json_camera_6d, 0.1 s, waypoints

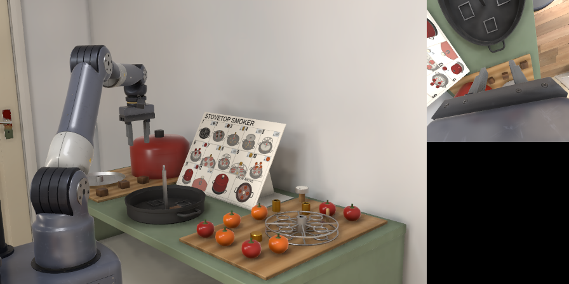R -253 -4 1769, 3 98 21, -81 15 -56, 50. Base. Camera 562, -3 -98 -20
{"arm": {"position": [-0.253, -0.004, 1.769], "rotation": [0.580, 0.150, -0.801, -0.814, 0.148, -0.562], "gripper": 0.050}, "base": [0.000, 0.000, 0.000]}

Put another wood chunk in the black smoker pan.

{"arm": {"position": [-0.276, -0.009, 1.795], "rotation": [0.591, 0.149, -0.793, -0.806, 0.145, -0.573], "gripper": 0.054}, "base": [0.000, 0.000, 0.000]}
